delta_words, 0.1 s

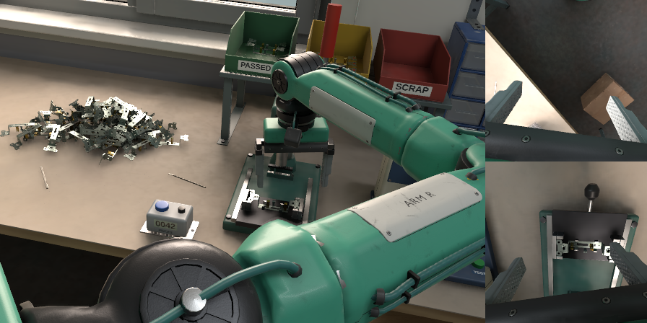R 132 509 760, 8 100 1, -100 8 -2, 110. L -495 216 515, 0 100 0, -83 0 -56, 110. Camera 631, 4 53 85, 100 -7 0

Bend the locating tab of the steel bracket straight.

R left 11 up 25 near 21 tipaway 0 L right 0 tipaway 0
